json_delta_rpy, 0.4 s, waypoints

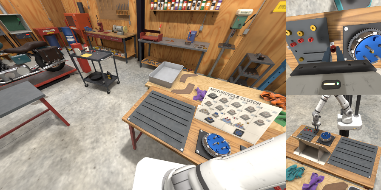R 245 -410 950, 0 0 -100, 39 92 0, 18. Base. Camera 5 164 1584, 73 12 -68, 17 -99 0

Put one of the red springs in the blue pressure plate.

{"arm": {"position": {"x": 87.4, "y": 99.8, "z": 39.6}, "rotation": {"roll": 0.2, "pitch": 0.2, "yaw": 0.3}, "grip": 0.00}}
